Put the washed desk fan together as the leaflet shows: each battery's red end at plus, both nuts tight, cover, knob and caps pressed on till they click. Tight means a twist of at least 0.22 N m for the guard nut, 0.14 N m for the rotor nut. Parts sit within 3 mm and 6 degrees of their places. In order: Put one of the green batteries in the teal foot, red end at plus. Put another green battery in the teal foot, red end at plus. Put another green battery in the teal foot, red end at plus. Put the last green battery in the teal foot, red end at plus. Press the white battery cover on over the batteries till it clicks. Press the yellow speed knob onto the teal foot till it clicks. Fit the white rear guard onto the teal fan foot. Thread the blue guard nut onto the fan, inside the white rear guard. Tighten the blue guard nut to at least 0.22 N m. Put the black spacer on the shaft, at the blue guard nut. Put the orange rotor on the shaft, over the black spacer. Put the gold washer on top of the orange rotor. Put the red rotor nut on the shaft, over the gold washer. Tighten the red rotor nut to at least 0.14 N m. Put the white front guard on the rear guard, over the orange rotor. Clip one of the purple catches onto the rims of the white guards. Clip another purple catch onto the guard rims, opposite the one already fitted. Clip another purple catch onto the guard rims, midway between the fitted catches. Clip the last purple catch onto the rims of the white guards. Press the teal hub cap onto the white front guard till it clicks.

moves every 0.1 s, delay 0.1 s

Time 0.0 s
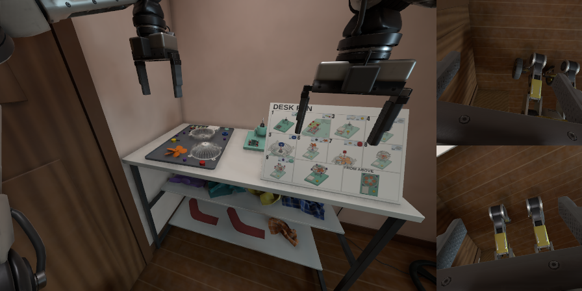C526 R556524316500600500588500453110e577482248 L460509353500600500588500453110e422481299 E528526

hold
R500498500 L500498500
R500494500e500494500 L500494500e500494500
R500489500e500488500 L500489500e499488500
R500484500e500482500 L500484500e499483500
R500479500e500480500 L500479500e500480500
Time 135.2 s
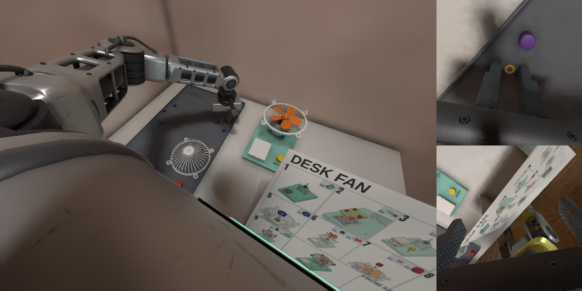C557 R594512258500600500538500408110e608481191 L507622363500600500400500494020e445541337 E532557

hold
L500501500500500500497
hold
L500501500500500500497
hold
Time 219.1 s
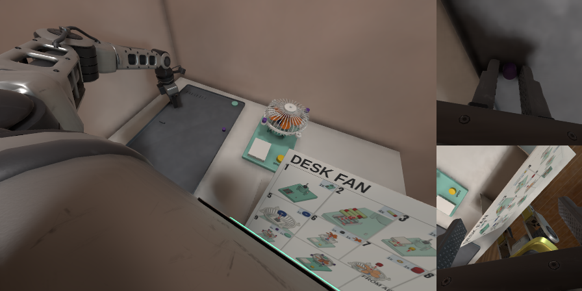C557 R594512258500600500538500408110e608481191 L444621392500600500555500417020e421535331 E532557

L500500500500500500500
hold
hold
hold
L502493499
L505486497500499500500
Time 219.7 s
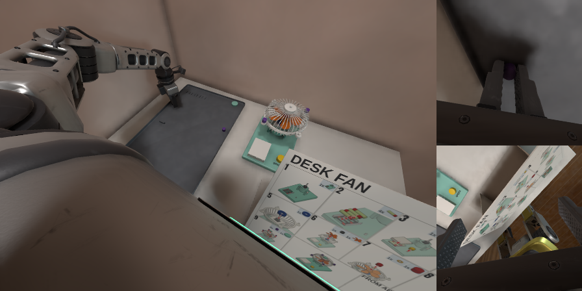C557 R594512258500600500538500408110e608481191 L445621392500600500555500417015e421534331 E532557

L515477492500495500500
L527469485500492500500e492482499
L538465479500489500500
L545465475499487500500
L548465474499486500500
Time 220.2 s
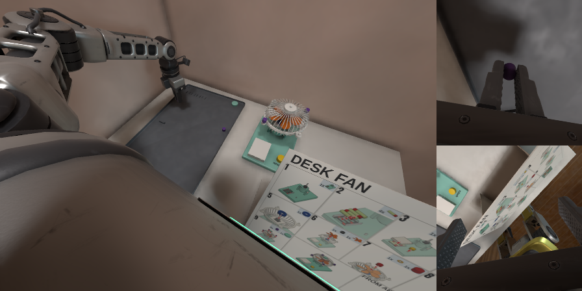C557 R594512258500600500538500408110e608481191 L456608386500600501564501423015e417527330 E532557

L548464474499485499500
L548464474500485500500e512487507
L548465473500485500500e518485508
L549469473499485500500
L550473473499485499500
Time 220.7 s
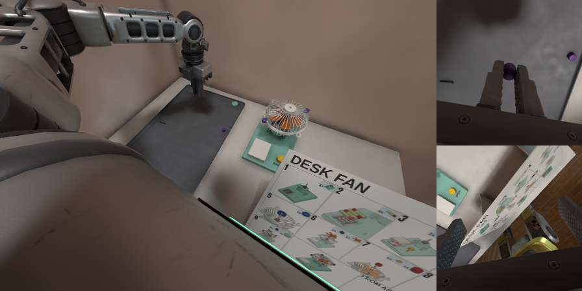C557 R594513258500600500538500408110e608481191 L481589372499600501582501443015e422521333 E532557

L553481472500485499500
L555490470500484500500
L556496469499483500500e545495510
L557499469499482500500e547495507
L557500469500482499500e550497504
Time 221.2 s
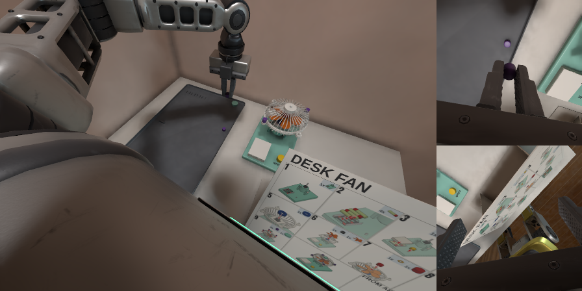C557 R594512258500600500538500408110e608481191 L510580356499600500595501470015e441517338 E532557

L557501468500483499500e550498500
L557501468500483499500
L557500469500483500500
L557500469500483500500
L556500469500483499500
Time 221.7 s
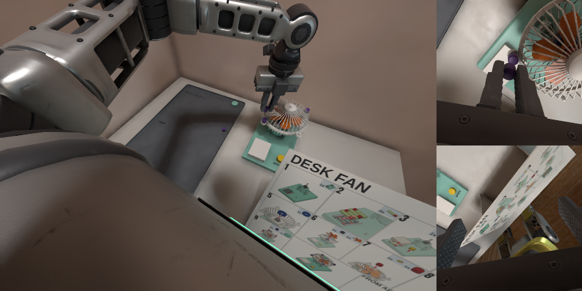C557 R594512258500600500538500408110e608481191 L544580337499600499600501505015e476517336 E532557

L550502472501485499500e549500479
L542504477501487499500
L527506486500492499500
L513507493500496499500
L504507498
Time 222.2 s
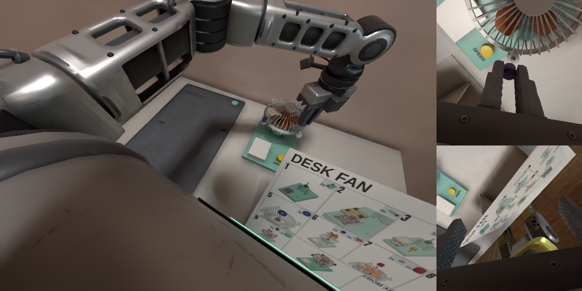C557 R594512258500600500538500408110e608481192 L566581325500600500596500527015e494518327 E532557

L501505500
hold
hold
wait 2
L500504500
L500508500
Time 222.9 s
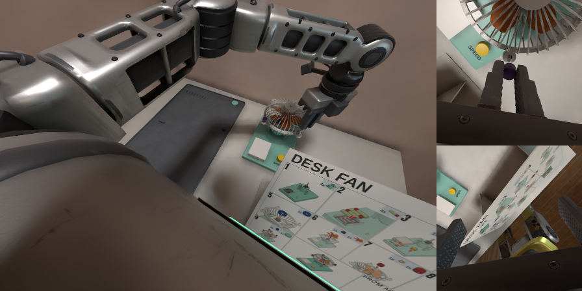C557 R594512258500600500538500408110e608481191 L566583325500600500596500528015e495519327 E532557

L500513500
L500515500
L500512499
L500507500
hold
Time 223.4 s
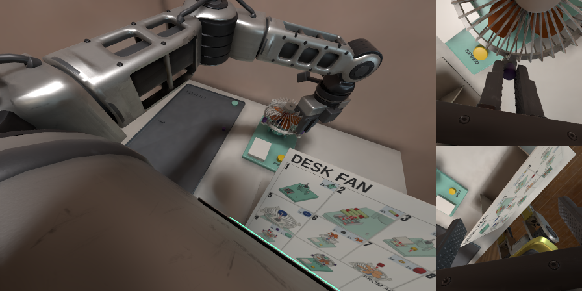C557 R594512258500600500538500408110e608481191 L566589325500600500596500528015e495522327 E532557

L500501500
hold
hold
L500505500
L500510500
L500510500
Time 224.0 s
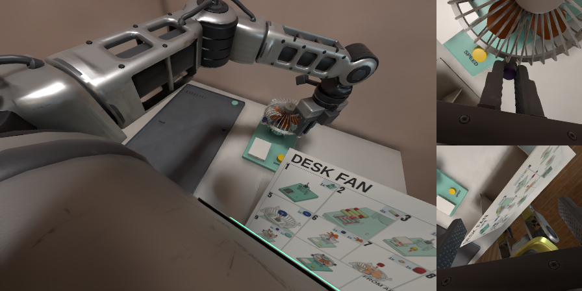C557 R594512258500600500538500408110e608481191 L566591325500600500596500528015e495523327 E532557

L500509500
L500510500
L500509500499500501500
L500506500
L500503500
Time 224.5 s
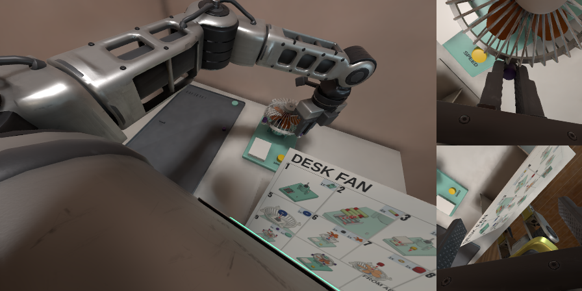C557 R594512258500600500538500408110e608481192 L566591325500600500596500528015e496524327 E532557

L500500500
L500498500
hold
hold
L500497500500500500510
hold
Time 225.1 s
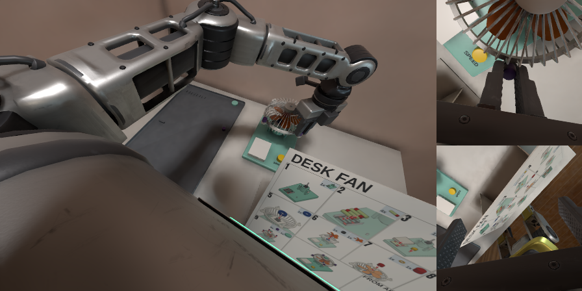C557 R594512258500600500538500408110e608481191 L566591325499600499596501528015e495524326 E532557

hold
hold
hold
L500495500
L499487500
L496478502500499500500e496485503
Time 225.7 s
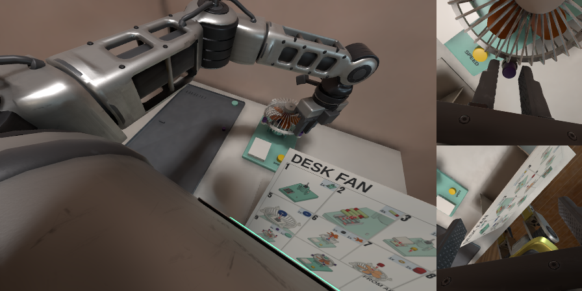C557 R594512258500600500538500408110e608481191 L566590325499600499596501528025e495523326 E532557

L490473504500497500500
L477477511500493500500
L463486517500490500500
L451494523500487500500
L445499525500486500500e446494519
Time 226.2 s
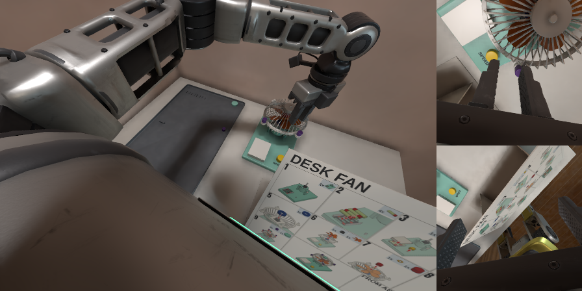C557 R594512258500600500538500408110e608481191 L557579329500600500593500537025e485517332 E532557

L444504526500485500500e446495514
L446510524499486500500
L451521522499487501500
L456533520500489501500
L460543518500490501500
